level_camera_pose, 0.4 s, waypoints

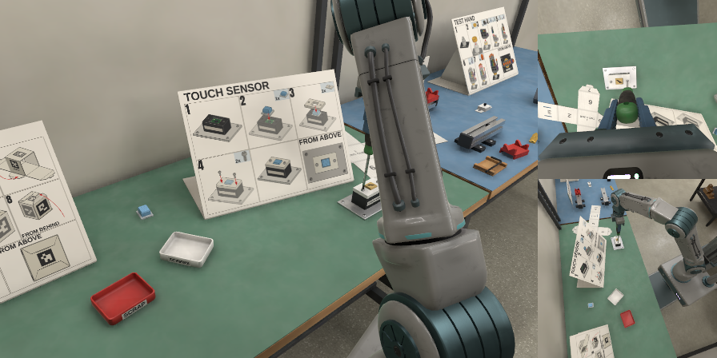R 240 411 865, -1 100 1, -75 0 -66, 31. Base. Camera 636, 1 54 84, 100 -2 0
R560603466499600501425500434031 B500500500

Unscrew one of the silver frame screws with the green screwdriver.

R560604466499600500497500400026
